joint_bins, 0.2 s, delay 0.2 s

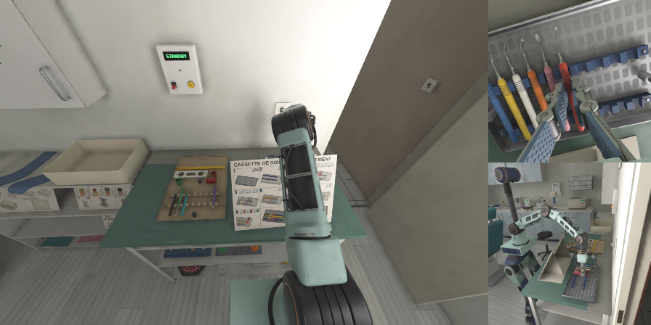R joints -2 62 -32 62 31 63 -29, 656 -154 48, 0 -1 -100, 0 -100 1, 10. Torso joints 422. Base. Camera 3 132 683, 72 -3 -69, -4 -100 0

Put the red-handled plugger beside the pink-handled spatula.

128 129 128 128 128 127 128 47 128 128 128 128
